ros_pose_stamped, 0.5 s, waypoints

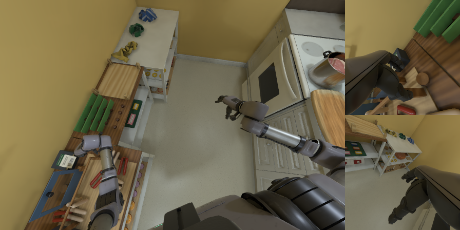R 383 -404 290, 0 0 -100, 100 0 0, 96, tips 15 -12 123, 26 105 124, 5 106 125, -16 106 122, -40 102 103. L 440 480 132, -31 17 -94, -46 -89 -1, 67, tips 15 -5 124, 24 -87 125, 5 -88 125, -11 -40 65, -27 -37 59. Base. Camera 213 -19 935, 34 -12 -93, -33 -94 0
right_pose: {position: {x: 0.3835, y: -0.4037, z: 0.2904}, orientation: {x: 0.707, y: 0.707, z: 0.000, w: 0.001}}
right_gripper: {position: 0.0960}
right_thumb: {thumb_x: 0.0150, thumb_y: -0.0120, thumb_z: 0.1231}
right_index: {index_x: 0.0259, index_y: 0.1054, index_z: 0.1244}
right_middle: {middle_x: 0.0050, middle_y: 0.1063, middle_z: 0.1253}
right_ring: {ring_x: -0.0161, ring_y: 0.1062, ring_z: 0.1217}
right_little: {little_x: -0.0397, little_y: 0.1020, little_z: 0.1032}
left_pose: {position: {x: 0.4398, y: 0.4803, z: 0.1319}, orientation: {x: -0.956, y: 0.233, z: 0.173, w: 0.049}}
left_gripper: {position: 0.0674}
left_thumb: {thumb_x: 0.0151, thumb_y: -0.0055, thumb_z: 0.1244}
left_index: {index_x: 0.0242, index_y: -0.0874, index_z: 0.1252}
left_middle: {middle_x: 0.0050, middle_y: -0.0884, middle_z: 0.1253}
left_ring: {ring_x: -0.0113, ring_y: -0.0404, ring_z: 0.0654}
left_little: {little_x: -0.0270, little_y: -0.0374, little_z: 0.0590}
base: {forward: 0.0000, left: 0.0000, turn_left: 0.000}

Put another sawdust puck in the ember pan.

right_pose: {position: {x: 0.3835, y: -0.4035, z: 0.2903}, orientation: {x: 0.707, y: 0.707, z: 0.000, w: 0.000}}
left_pose: {position: {x: 0.4524, y: 0.4871, z: 0.0991}, orientation: {x: -0.956, y: 0.234, z: 0.168, w: 0.051}}
left_gripper: {position: 0.0677}
left_index: {index_x: 0.0242, index_y: -0.0877, index_z: 0.1252}
left_middle: {middle_x: 0.0050, middle_y: -0.0881, middle_z: 0.1252}
left_ring: {ring_x: -0.0113, ring_y: -0.0404, ring_z: 0.0665}
left_little: {little_x: -0.0270, little_y: -0.0374, little_z: 0.0599}
base: {forward: -0.0001, left: 0.0000, turn_left: 0.000}
